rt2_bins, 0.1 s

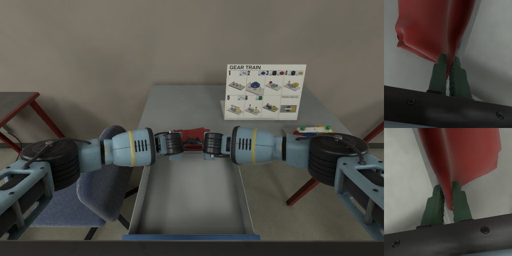R 582 -72 834, 57 1 -82, 82 0 57, 13. L 580 66 833, 57 -1 -82, -82 1 -57, 6. Base. Head 0 45. Camera 117 0 1428, 71 0 -71, 0 -100 0

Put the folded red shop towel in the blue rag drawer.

0 130 128 140 127 144 128 254 131 128 141 128 144 128 245 128 128 128 128 128
